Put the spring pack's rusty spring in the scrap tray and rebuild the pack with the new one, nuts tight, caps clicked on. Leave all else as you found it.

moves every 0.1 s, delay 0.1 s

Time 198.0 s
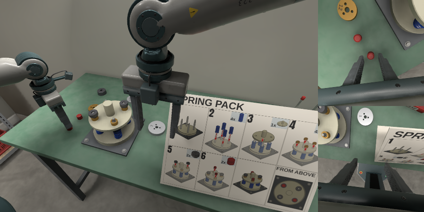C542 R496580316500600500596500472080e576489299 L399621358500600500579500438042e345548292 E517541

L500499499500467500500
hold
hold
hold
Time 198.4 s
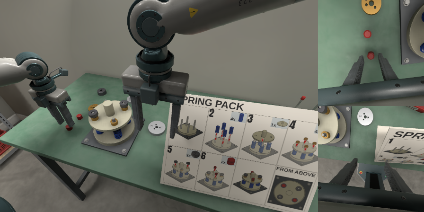C542 R496580316500600500596500472080e576489299 L399621358500600500596500472042e345548292 E517541

L501498498
L501499498
L501506498
L501514499500500500497
L501519499
L500518499
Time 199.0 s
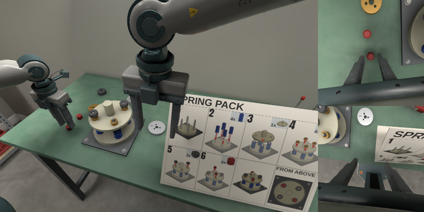C542 R496580316500600500596500472080e576489299 L399625358500600500596500472039e345547293 E517541

L500511499
hold
hold
L501499499500500500461
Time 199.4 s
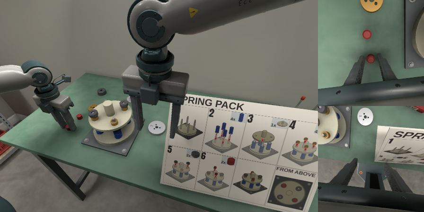C542 R496580316500600500596500472080e576489299 L399628358500600500596500472039e345548293 E517541

hold
hold
hold
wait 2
L501488498
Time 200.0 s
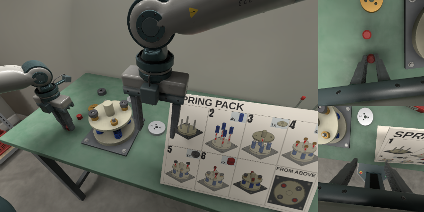C542 R496580316500600500596500472080e576489299 L399628358500600500596500472022e345547293 E517541

L501476498
L501460499
L502449498
L508440497e502488504
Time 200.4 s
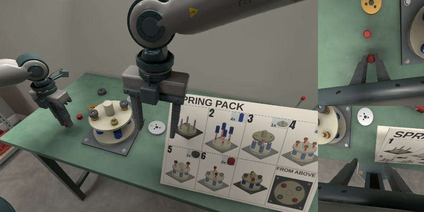C542 R496580316500600500596500472080e576489299 L400618358500600500596500472022e345547292 E517541

L516438494
L528442491
L540448488
L550457485
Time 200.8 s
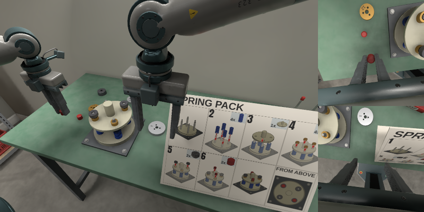C542 R496581316500600500596500472080e577489299 L407599356500600500596500472022e348540296 E517541

L557465483
L561473482e526459528
L564479482e529460529
L565484481e533461530
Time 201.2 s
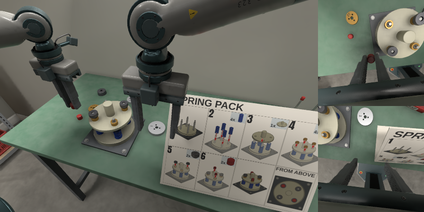C542 R496581316500600500596500472080e576489300 L423590352499600500596501472022e353528302 E517541

L566487481e537460530
L564490481e540462529
L560494482e541466528
L552502484e537474525
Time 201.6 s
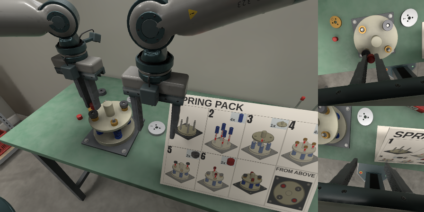C542 R496581316500600500596500472080e576489299 L446585345499600500596501472022e368512314 E517541

L541509488e531484522
L526516492
L514518496
L505514498
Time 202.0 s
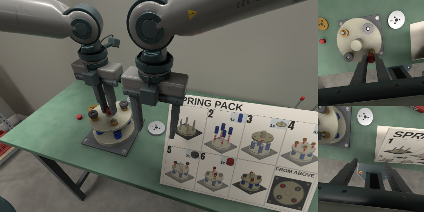C542 R496581316500600500596500472080e576489299 L457590342500600500596500472022e377508320 E517541

hold
hold
hold
hold
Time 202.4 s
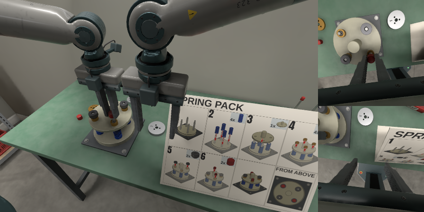C542 R496581316500600500596500472080e576489299 L457592342500600500596500472022e377508321 E517541

L500505499
L500510499
L500513499
L500513499
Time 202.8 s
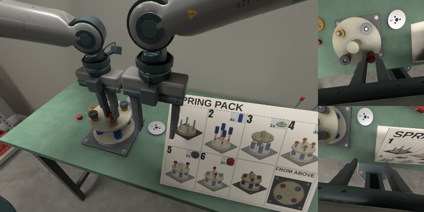C542 R496581316500600500596500472080e576489299 L457595342500600500596500472022e377509322 E517541

L501511499
L501510499
L501510499
L500509498
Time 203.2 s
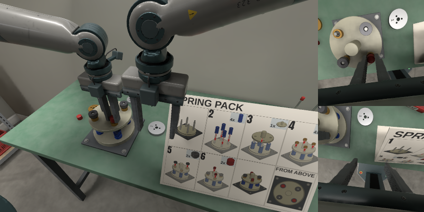C542 R496581316500600500596500472080e576489299 L457598343500600500596500472022e377510323 E517541

L500507498
hold
hold
L500502499
L500499498500500500500e499504501
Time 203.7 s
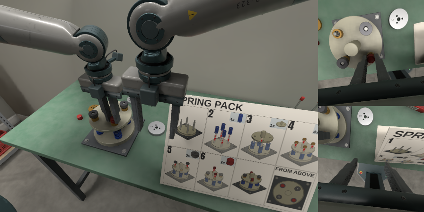C542 R496581316500600500596500472080e576489300 L457599343500600500596500472022e377511323 E517541

L500498498
hold
hold
L501499499
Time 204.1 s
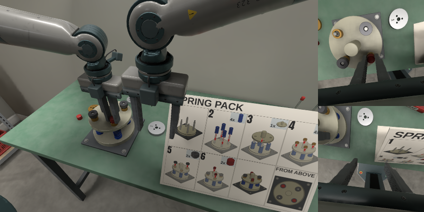C542 R496581316500600500596500472080e576489299 L457598342500600500596500472022e377511323 E517541

hold
L501500499
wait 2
L501500499500500500515
L500500499500500500514
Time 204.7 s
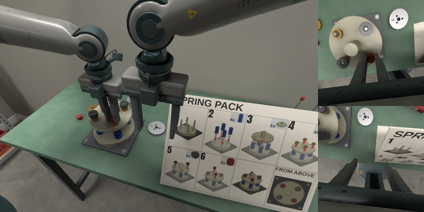C542 R496581316500600500596500472080e576489300 L457599343500600500596500472023e377511323 E517541

hold
hold
L501493498
L501484498
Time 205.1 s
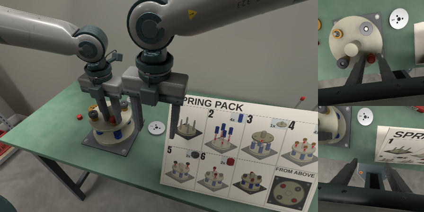C542 R496581316500600500596500472080e576489299 L457599343500600500596500472036e377511323 E517541

L501470499
L500456499e498486489
L493451504e493489486
L480456511
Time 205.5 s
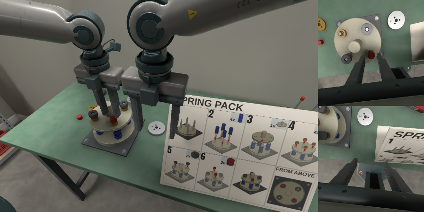C542 R496581316500600500596500472080e576489299 L457587343500600500596500472036e376507319 E517541

L466473519500500500503
L456495526
L451513529e471531487
L449523530e473535489
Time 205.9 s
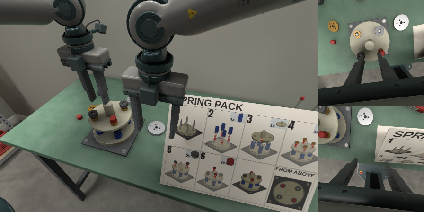C542 R496581316500600500596500472080e576489300 L444582351501600500596499472039e367512313 E517541

L448526530e475535489
L448526530e478532489
L448527530501500501503e481529489
L448527531e485526491
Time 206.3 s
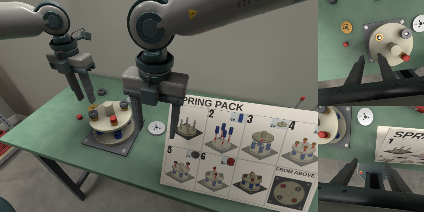C542 R496581316500600500596500472080e576489299 L427591361501600500596499472040e359523309 E517541

L449529530501500501503e487525492
L451531530e489524494
L457536526
L466542520
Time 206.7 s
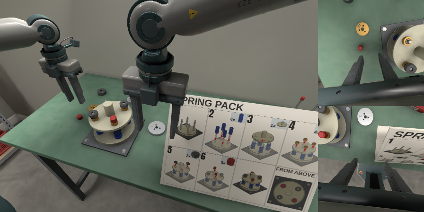C542 R496581316500600500596500472080e576489299 L410601371501600499596499472043e355531306 E517541

L477544513
L488543506
L495537503501500501500e503502505
L499531500
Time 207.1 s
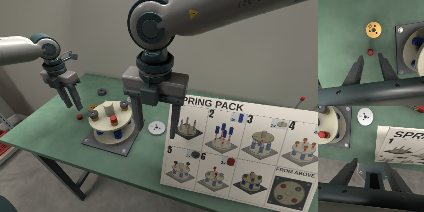C542 R496581316500600500596500472080e576489299 L404616374500600499596499472043e354535306 E517541

L501521500
L501511499
hold
hold
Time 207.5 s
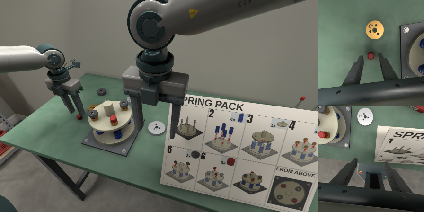C542 R496581316500600500596500472080e576489299 L404621374500600500596500472043e355535307 E517541

hold
L501507498500500500497
L501514498500500500496
L500520498
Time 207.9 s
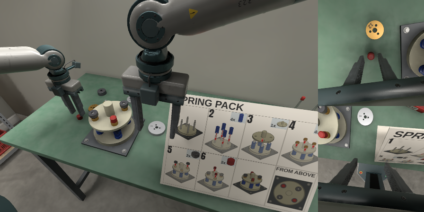C542 R496581316500600500596500472080e576489299 L404622374500600500596500472039e355535307 E517541

L500518498
L500512498
hold
hold
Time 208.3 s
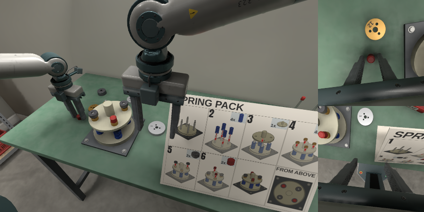C542 R496581316500600500596500472080e576489299 L404628374500600500596500472039e355536308 E517541

L500499498500500500460
hold
hold
L501498499
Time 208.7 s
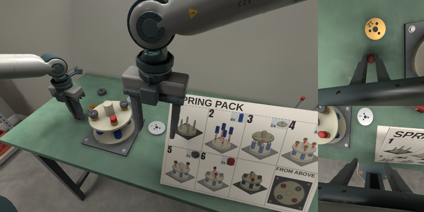C542 R496581316500600500596500472080e576489299 L404628374500600500596500472022e355536308 E517541

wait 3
L500489499
L501479499
L505464498
L511454497
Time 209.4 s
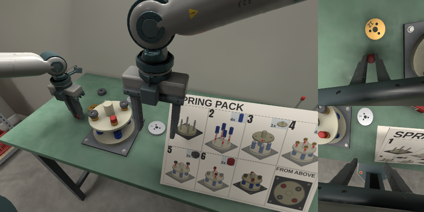C542 R496581316500600500596500472080e576489299 L404625374500600500596500472022e355535307 E517541

L522449495
L533450493
L543454491
L548458490
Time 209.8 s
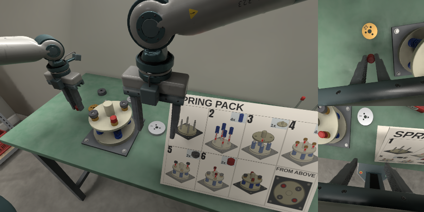C542 R496581316500600500596500472080e576489299 L410611373500600500596500472022e356530308 E517541

L551460490
L552461490
L550463490
L547467490e527474516
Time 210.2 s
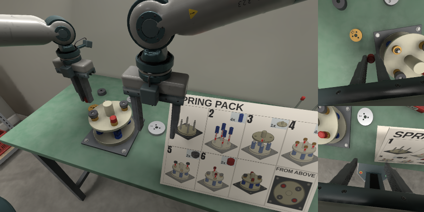C542 R496581316500600500596500472080e576489299 L428596370500600500596500472022e367516314 E517541

L542476491
L536487492
L524500495
L514509497
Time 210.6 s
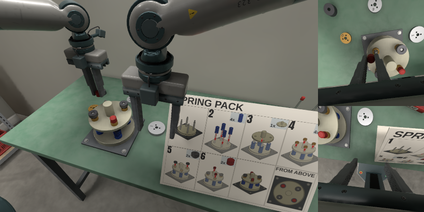C542 R496581316500600500596500472080e576489299 L440589368500600500596500472022e372510318 E517541

L505510498
hold
hold
hold
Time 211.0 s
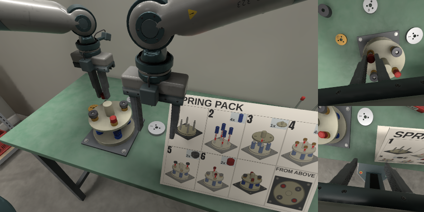C542 R496581316500600500596500472080e576489299 L443592368500600500596500472022e374510320 E517541

hold
L500503499
L500508499
L500512498
L500513499
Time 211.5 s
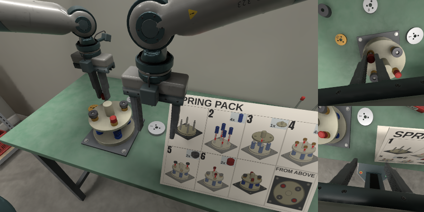C542 R496581316500600500596500472080e576489299 L443593368500600500596500472022e374510320 E517541

L501512499501500500500
L501511499
L501509498
L501508498
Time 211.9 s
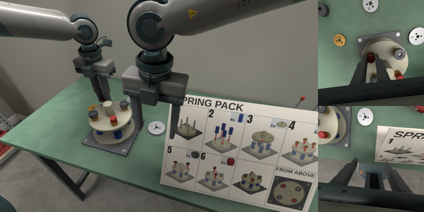C542 R496581316500600500596500472080e576489299 L443598368500600500596500472022e374512321 E517541

L501506498
hold
L500505498
hold
hold
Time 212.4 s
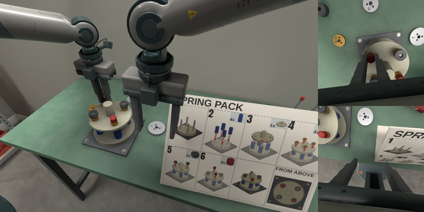C542 R496581316500600500596500472080e576489300 L443599368500600501596500472022e374512321 E517541

L500501498
L500498498
L500497498
hold
L501498498
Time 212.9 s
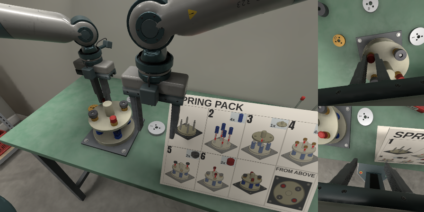C542 R496581316500600500596500472080e576489299 L443598368500600501596500472022e374512321 E517541

L501499498
hold
hold
L500499498500500500515
L500499498500500500514
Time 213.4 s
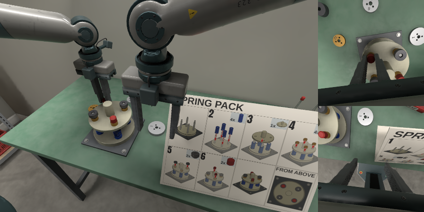C542 R496581316500600500596500472080e576489299 L443599368500600501596500472022e374512321 E517541

hold
hold
L501497499
L501489499e501500501
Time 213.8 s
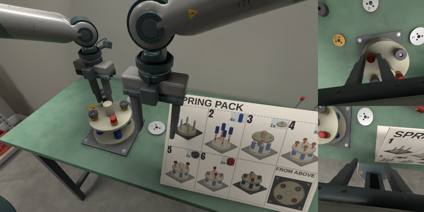C542 R496581316500600500596500472080e576489299 L443599368500600501596500472036e374512321 E517541

L500478498e501496498
L496464494e496492491
L489455488500500500516e490491484
L478455478e479496475
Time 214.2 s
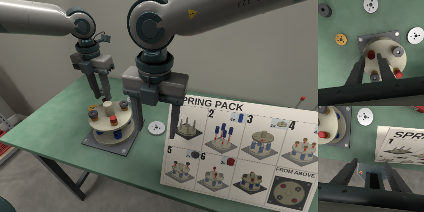C542 R496581316500600500596500472080e576489299 L442591367500600501596500472036e374511319 E517541

L467461470500500500528e469506468
L460470464e464515465
L458477463499500501509e464521466
L462482466e468524470
